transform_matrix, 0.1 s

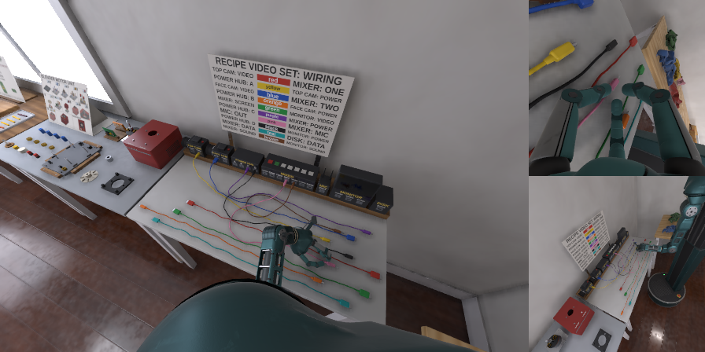R 266 -307 35, -58 -62 -52, -81 40 43, 20, tips 0 -18 153, 16 9 152, -16 9 153. Base. Head -18 50. Camera 103 -24 794, 62 -20 -76, -30 -95 0
matrix: 0.060 -0.811 -0.582 0.266 -0.674 0.398 -0.622 -0.307 0.736 0.430 -0.523 0.035; gripper: 0.020; thumb: 0.000 -0.018 0.153; index: 0.016 0.009 0.152; middle: -0.016 0.009 0.153
base: 0.000 0.000 0.000
head: -0.308 0.869

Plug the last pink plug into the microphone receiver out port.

matrix: 0.051 -0.805 -0.591 0.251 -0.674 0.409 -0.615 -0.324 0.737 0.430 -0.521 0.028; gripper: 0.019; index: 0.015 0.009 0.152; middle: -0.015 0.009 0.153
